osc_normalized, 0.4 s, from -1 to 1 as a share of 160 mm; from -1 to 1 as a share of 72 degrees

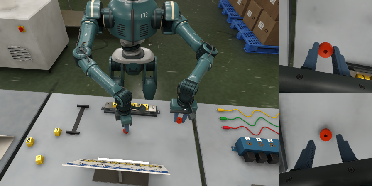R 569 -36 55, -1 1 -100, 97 24 -1, 45. L 580 224 118, 1 -1 -100, -9 -100 1, 27. Base. Camera 1100 9 822, -71 3 -71, 2 100 2

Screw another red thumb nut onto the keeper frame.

[0.001, 0.004, -0.016, -0.002, -0.003, -0.003, 0.18, 0.000, 0.000, 0.000, 0.000, 0.000, 0.000, 0.98, 0.000, 0.000, 0.000]
